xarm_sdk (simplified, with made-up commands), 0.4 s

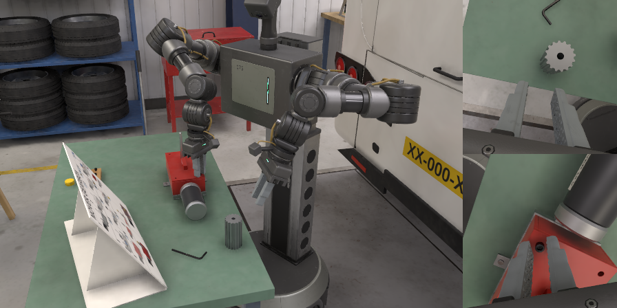R 453 63 928, 0 0 -100, 98 18 0, 17. L 523 394 1006, 36 -21 -91, -50 -87 0, 27. Base. Camera 1262 1070 1633, -62 -65 -45, -72 69 -1
right.set_servo_cartesian([453.2, 63.5, 928.3, -179.8, 0.1, 100.1])
right.set_gripper_position(128)
left.set_servo_cartesian([522.7, 393.8, 1005.9, -180.0, -24.9, -30.0])
left.set_gripper_position(205)
base.move(0.0, 0.0, 0.0)

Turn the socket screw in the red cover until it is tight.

right.set_servo_cartesian([452.9, 63.2, 928.6, -179.8, 0.0, 151.7])
left.set_servo_cartesian([522.7, 393.7, 1005.8, -180.0, -24.9, -30.0])
